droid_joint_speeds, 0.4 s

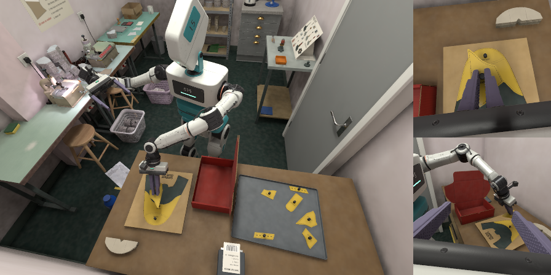R joints 28 60 15 99 -44 94 -39, 392 -278 428, 14 96 -23, 98 -16 -10, 128. L joints 109 5 -126 72 -93 63 93, 647 91 161, 47 21 -86, 40 -92 0, 11. Torso joints 383. Base. Camera 843 507 1078, -54 -31 -79, -48 88 -2

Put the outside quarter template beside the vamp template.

[0.01, 0.00, -0.01, 0.00, 0.00, 0.00, 0.00, 0.00, -0.35, -0.42, 0.01, -0.20, -0.22, 0.01, 0.34, 1.00, -0.002, 0.000, 0.000, 0.000]
